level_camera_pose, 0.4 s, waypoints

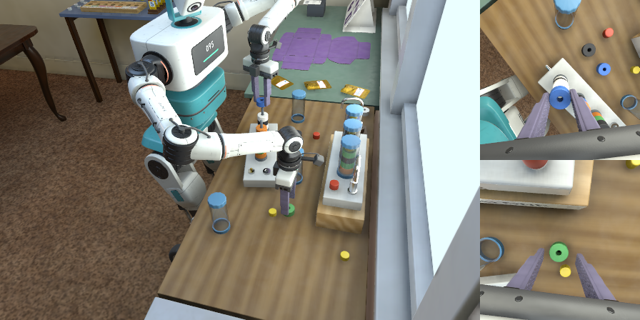R 90 897 803, 0 100 0, -36 0 -93, 64. L 29 764 1213, 0 100 0, 75 0 -66, 41. Base. Camera 946, -5 66 75, 100 7 0
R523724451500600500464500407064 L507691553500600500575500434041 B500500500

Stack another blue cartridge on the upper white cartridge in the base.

R523728451500600500463500407064 L507696553500600500575500434001
